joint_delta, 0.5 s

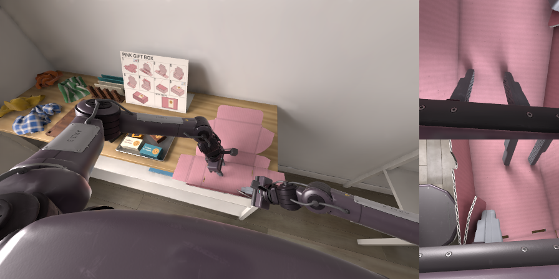R joints 54 63 -103 120 -20 -18 31, 347 -92 893, 23 53 -81, 97 -7 23, 0. L joints 71 29 -104 92 -51 -9 57, 429 20 877, 0 -31 -95, -100 2 0, 46. Torso joints 853. Base. Head 12 55. Camera 124 14 1553, 56 12 -82, 21 -98 0

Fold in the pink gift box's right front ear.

R498499498502503497499500 L492496494492507497493501 T499 B500500500
